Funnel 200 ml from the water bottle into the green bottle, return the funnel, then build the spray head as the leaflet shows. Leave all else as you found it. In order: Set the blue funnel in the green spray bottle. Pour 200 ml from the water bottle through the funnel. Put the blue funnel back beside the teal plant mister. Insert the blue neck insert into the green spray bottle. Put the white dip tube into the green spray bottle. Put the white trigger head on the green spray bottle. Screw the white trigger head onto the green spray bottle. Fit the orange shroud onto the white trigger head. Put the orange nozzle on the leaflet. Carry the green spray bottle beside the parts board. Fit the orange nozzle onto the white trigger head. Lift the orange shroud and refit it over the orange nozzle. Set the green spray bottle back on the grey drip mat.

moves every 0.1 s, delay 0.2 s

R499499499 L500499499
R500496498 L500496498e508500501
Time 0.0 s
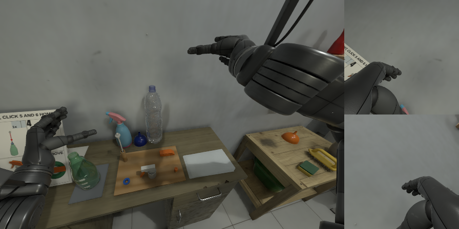C535 R525505340433505574573483567096t515488623i521606624m504606625r487607622l472604602e609535294 L431557317538504592585537463096t515512623i521394624m504394625r487393622l472396602e421631222 E483525

R500488496501500500500e496499504 L500488498501500500500e522496503
R501479495e494496505 L500479497e531488503
R501473496e493491504 L500473497e532480505
R500470497e494486502 L500471498e528477506
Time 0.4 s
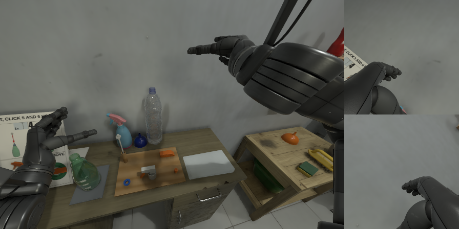C535 R524504340433505574573483567096t515488623i521606624m504606625r487607622l472604602e609537296 L431557318538504592585538463096t515512623i521394624m504394625r487393622l472396602e425633225 E483525

R499473498e495485501 L499474499e524476504
R499476500e496485499 L499477499e520476501
R499478501e497485499 L499478499e518477499
R499479500e497485499 L499479500e517477498
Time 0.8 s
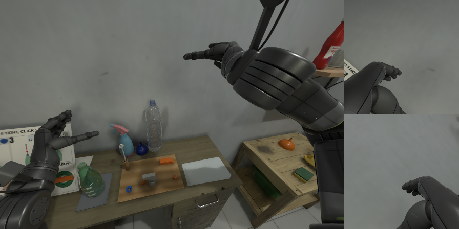C531 R522505347433505574573483567096t515488623i521606624m504606625r487607622l472604602e603543304 L429557324538504592585538464096t515512623i521394624m504394625r487393622l472396602e436635234 E483525

R499480500e497486499 L499481500e517477498
R498482501e497487499 L499482500e519477497
R498487501e498490499 L499487501e520479494
R498494501499500500500e498497501 L499495501499500500500e516488496
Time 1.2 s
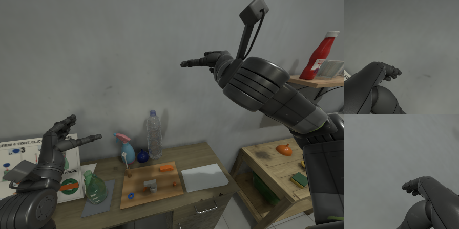C529 R520507352433505574573483567096t515488623i521606624m504606625r487607622l472604602e601548309 L427560329538504592585538464096t515512623i521394624m504394625r487393622l472396602e441636238 E483525

Re498502502 L499500500e509496499
Le503501502
hold
R499498499
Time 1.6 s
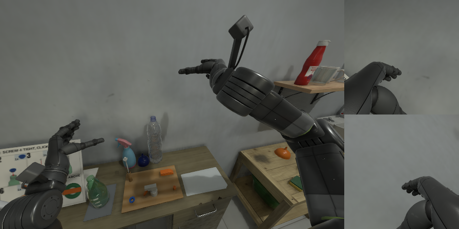C529 R520510354433506574572484567096t515488623i521606624m504606625r487607622l472604602e599551311 L427563331538505592585538463096t515512623i521394624m504394625r487393622l472396602e445637238 E483525

hold
E510508
E535527
E564549
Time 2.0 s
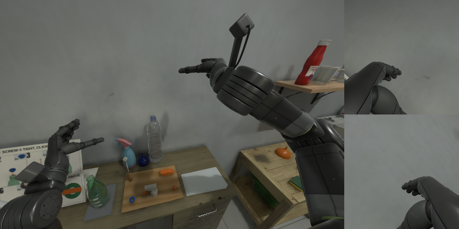C529 R521510354434505575573484566096t515488623i521606624m504606625r487607622l472604602e600551310 L427562332539505592585538463096t515512623i521394624m504394625r487393622l472396602e445636239 E484526

E583564
E582563
E558545
hold
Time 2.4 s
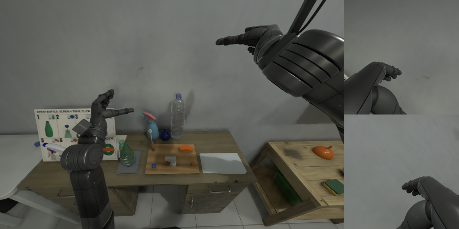C542 R558504345458506591589484542096t515488623i521606624m504606625r487607622l472604602e621546279 L462557351564505577570538439096t515512623i521394624m504394625r487393622l472396602e451631257 E501539

hold
hold
hold
hold
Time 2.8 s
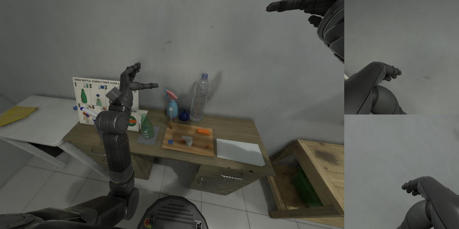C547 R570502339469506595593484532096t515488623i521606624m504606625r487607622l472604602e625544267 L475555355572505569563538432096t515512623i521394624m504394625r487393622l472396602e455629263 E507544

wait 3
Ri501500500m501500500r500484501l500495502
Ri502500500r500456492l502471507
Ri502500500m502500500r502439465l506443491
Rr503454448l507443463
Rl504469455
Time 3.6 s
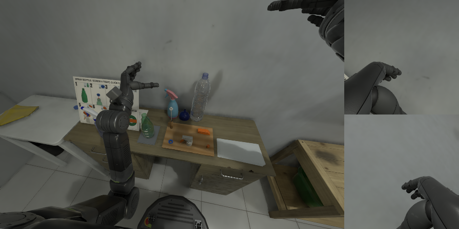C547 R570502339469505595593484532096t515488623i523605624m505606625r487573618l473584609e625544267 L475555355572505569563538432096t515512623i521394624m504394625r487393622l472396602e455629263 E507544

Rl501493468
Rl500500490
Rr500501496l501500496
Rr500501496
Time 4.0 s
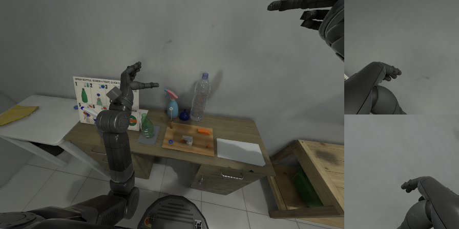C547 R570502339469506595593484532096t515488623i523606624m506606625r490540570l478539562e625544267 L475555355572505569563538432096t515512623i521394624m504394625r487393622l472396602e455629263 E507544

Li501500500m501500500r500516501l500505502
Li502500500r500543492l502529507
Li502500500m502500500r502562465l506558491
Lr503547448l507557463
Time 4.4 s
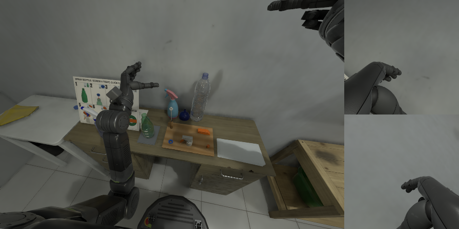C547 R570502339469506595593484532096t515488623i523606624m506606625r490540566l479539560e625544267 L475555355572505569563538432096t515512623i522395624m505394625r487404623l472400604e455629263 E507544

Ll504531455
Lr501503481l501506468
Ll500500490
R498500499t500502500i500495501m500498500 Lr500499496l501500495
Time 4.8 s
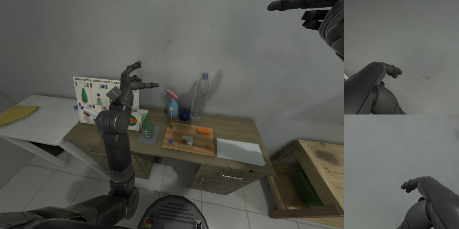C547 R570502339469506595593484532096t515488623i523606624m506606625r490540566l479539560e625544267 L475555355572505569563538432096t515512623i523394624m506394625r490461571l478462567e455629263 E507544

R489510499494492503500t500507501i500490501m500493500
R477522498487483506500t500512501i501486501m500488500 Lr500500498l500500499
R468534496481475509500t500514501i501488500m500488500 Lr500500499l500499500
R462541493478471511500t500511500i500489500m500488500
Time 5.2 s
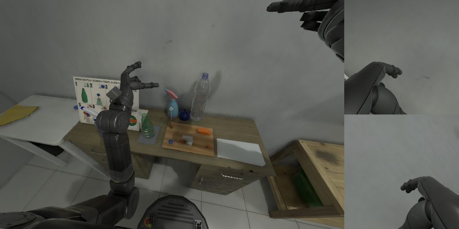C547 R569504339465508593592486536096t515490623i523600625m506604625r490540566l479539560e626544266 L475555355572505569563538432096t515512623i523394624m506394625r490460567l479461560e455629263 E507544

R460546491477469512500t500510500i500489500m500488500
R459547489477469512500t500511500i500488500m500488500
R458548490476469512500t500512500i500489500m500488500
R457548492475468513500t500511500i500495500m500488500
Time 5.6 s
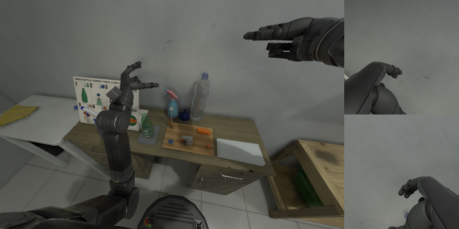C547 R551523335427525564568517571061t515508624i524582626m506585625r490540566l479539560e628552262 L475555355572505569563538432096t515512623i523394624m506394625r490460566l479460560e455629263 E507544

R456547494474468517500t500510500i500494500m500495500
R456545494471468522500t500502500m500495500
R460538493469473527500t500503500
R466529493467479531500t500506499i499496499m500495499r500500499l500500499
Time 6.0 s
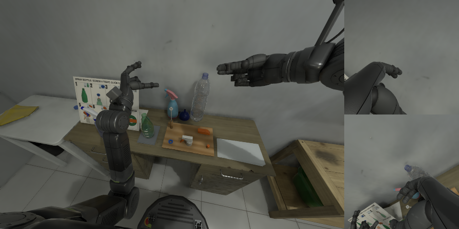C547 R533543330404520518526555579037t515521625i524572626m506574625r490540566l479539560e626563265 L475555355572505569563538432096t515512623i523394624m506394625r490460566l479460560e455629263 E507544

R472519492466485534500t500501500i500500499m500499500r499500500
R476512492465489535500t500501500i500501500r499500500
R478509492465492535500t500499500r500500501
R479509494465494535500
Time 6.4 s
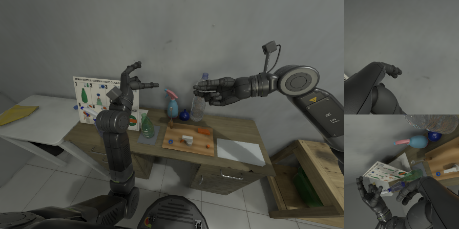C547 R520552326403476490475585545031t515524624i523569625m506570625r490540566l479539559e619581267 L475555355572505569563538432096t515512623i523394624m506394625r490460566l479460560e455629263 E507544

R482512499463497535500e477547487
R486514505462500533500e477545484
R491517513460504531500r500500499e477541482
R494519520459506529500e478536482
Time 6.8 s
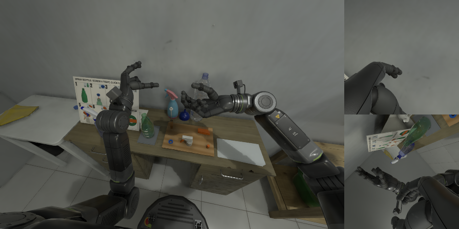C547 R514554326427432509432573500032t515524624i524571625m506570625r490540567l479539559e610599263 L476555355572505569563538432096t515512623i523394624m506394625r490460566l479460560e455629263 E507544

R498520526458508526500e480527484 L499499499
R500522529457509525500e483520488
R501522530457510524500
R501524530457511524500
